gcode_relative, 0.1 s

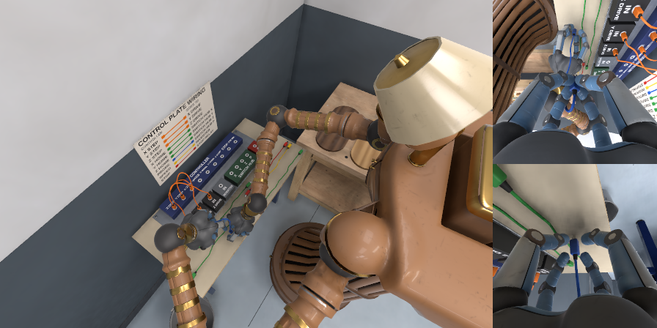R 490 238 38, 30 33 -89, -29 92 25, 37, tips 0 -28 179, 29 0 179, 0 29 179, -29 0 179. L 501 315 303, -4 -50 -86, 76 54 -35, 9, tips 0 14 178, 14 0 178, 0 -14 178, -14 0 178. Base. Camera 230 510 1221, 28 -46 -84, -86 -50 -1

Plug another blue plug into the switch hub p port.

T1 G91 G1 X0.0 Y0.0 Z0.0 A0.0 B0.0 C0.0 S28.8
T1 M100 (thumb) 0.0 2.0 0.0
T1 M100 (index) -2.1 0.0 0.1
T1 M100 (middle) 0.0 -1.8 0.1
T1 M100 (ring) 2.1 0.0 0.1
T2 G91 G1 X0.0 Y0.0 Z0.0 A0.0 B0.0 C0.0 S0.0
